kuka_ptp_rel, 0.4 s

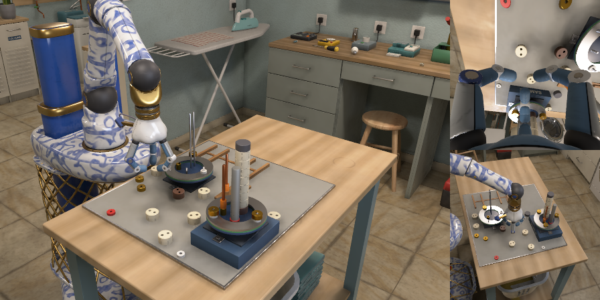R joints 18 20 -6 97 3 64 -96, 477 -171 990, 0 2 -100, 32 95 2, 30, tips 0 -23 132, 20 12 133, -20 11 133. Torso joints 486. Base. Camera 1217 -849 1538, -53 72 -45, 80 60 1

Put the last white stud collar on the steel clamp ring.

PTP_REL {A1 -0.04, A2 -0.08, A3 0.01, A4 -0.02, A5 -0.02, A6 0.08, A7 0.06}
SET_base({forward -7.1, left -78.8, turn_left 0.01})
